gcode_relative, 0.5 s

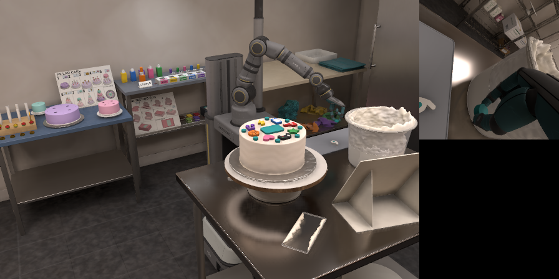R 418 307 153, 15 -12 -98, 64 77 1, 6, tips 13 26 104, 13 53 106, 5 38 53. Base. Camera 1787 -978 895, -83 37 -42, 43 90 -4

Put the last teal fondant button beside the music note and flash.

G91 G1 X-10.2 Y-122.8 Z59.1 A0.2 B-0.1 C11.8 S0.0
